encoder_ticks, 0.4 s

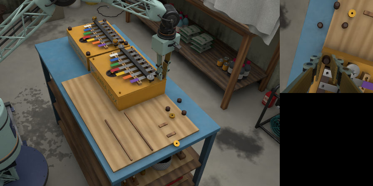R joints 19 46 69 0 65 61, 923 -304 146, 0 0 -100, -99 -17 0, 23. Torso joints 16. Base. Camera 206 -1215 1072, 39 62 -68, 86 -51 3
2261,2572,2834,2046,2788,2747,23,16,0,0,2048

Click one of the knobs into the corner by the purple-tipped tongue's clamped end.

2261,2571,2831,2046,2791,2747,34,17,0,0,2048
